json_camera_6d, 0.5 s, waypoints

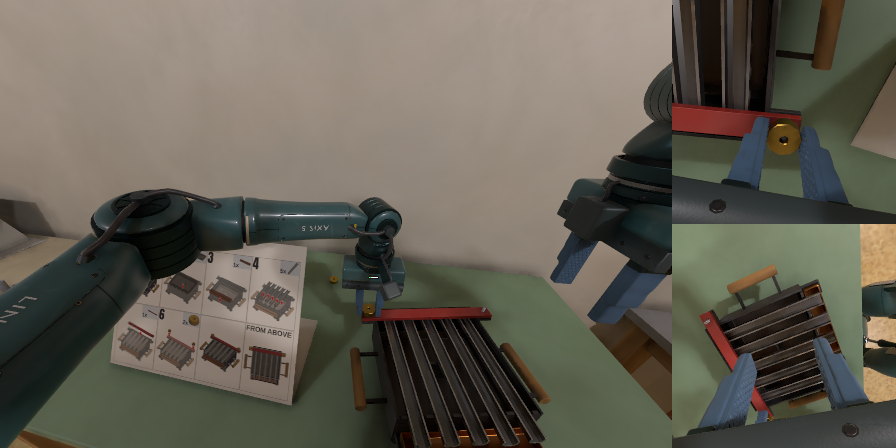R 292 80 265, 1 88 48, -14 48 -87, 50. L 68 177 468, 0 88 47, -100 -4 8, 27. Base. Camera 508, 0 -88 -48
{"right": {"position": [0.292, 0.080, 0.265], "rotation": [0.990, 0.055, -0.130, -0.140, 0.475, -0.869], "gripper": 0.050}, "left": {"position": [0.068, 0.177, 0.468], "rotation": [-0.087, 0.470, -0.879, -0.996, -0.042, 0.077], "gripper": 0.027}, "base": [0.000, 0.000, 0.000]}

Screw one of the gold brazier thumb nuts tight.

{"right": {"position": [0.292, 0.080, 0.264], "rotation": [0.990, 0.055, -0.130, -0.140, 0.475, -0.869], "gripper": 0.050}, "left": {"position": [0.068, 0.176, 0.467], "rotation": [-0.780, 0.295, -0.552, -0.626, -0.367, 0.688], "gripper": 0.042}, "base": [0.000, 0.000, 0.000]}
